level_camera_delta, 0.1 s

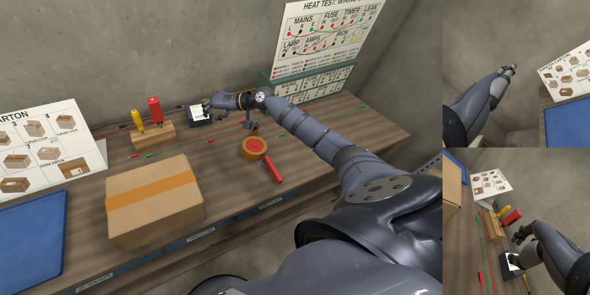R -36 506 577, -39 87 30, -88 -45 16, 27, tips 15 26 124, 23 67 125, 6 68 125, -10 40 66, -21 39 60. L -683 283 -6, -33 85 41, 53 53 -66, 29, tips 56 -104 74, 27 -143 97, 5 -153 103, -18 -144 97, -40 -123 85. Base. Head -31 50. Camera 707, 0 77 64, 100 0 0

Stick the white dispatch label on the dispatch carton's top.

R491521522503521511495t500506499i500497499m500497499r500500499l500500499 L500500500500500500499t501500500i500501500m500500500r500501500l500501500 B500500500 E501500
